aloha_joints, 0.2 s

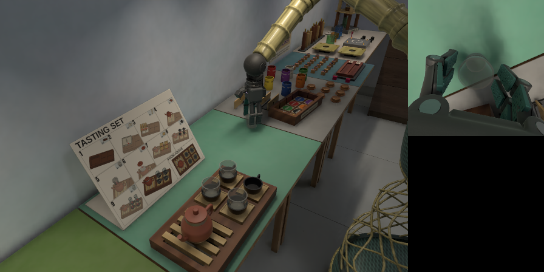R joints 129 48 30 115 -76 -55 31, 661 -323 803, 0 0 -100, 31 -95 0, 71. Torso joints 549. Camera 679 811 1460, 14 -82 -56, -99 -14 -4
[2.259, 0.838, 0.521, 2.002, -1.322, -0.965, 0.533, 0.63, 0.549]

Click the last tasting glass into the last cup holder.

[2.260, 0.839, 0.521, 2.001, -1.321, -0.966, 0.531, 0.38, 0.549]
